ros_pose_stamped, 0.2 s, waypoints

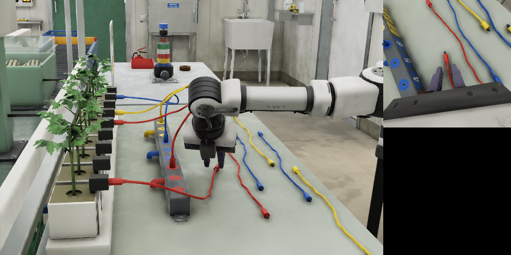R 801 13 38, -33 -48 -82, -83 56 0, 22. Base. Camera 1233 958 432, -35 -89 -29, -93 36 2
pose: {position: {x: 0.8006, y: 0.0131, z: 0.0377}, orientation: {x: 0.447, y: -0.842, z: 0.140, w: 0.268}}
gripper: {position: 0.0224}
base: {forward: 0.0000, left: 0.0000, turn_left: 0.000}

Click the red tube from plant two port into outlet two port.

pose: {position: {x: 0.7982, y: 0.0098, z: 0.0377}, orientation: {x: 0.447, y: -0.842, z: 0.140, w: 0.268}}
base: {forward: -0.0001, left: 0.0000, turn_left: 0.000}
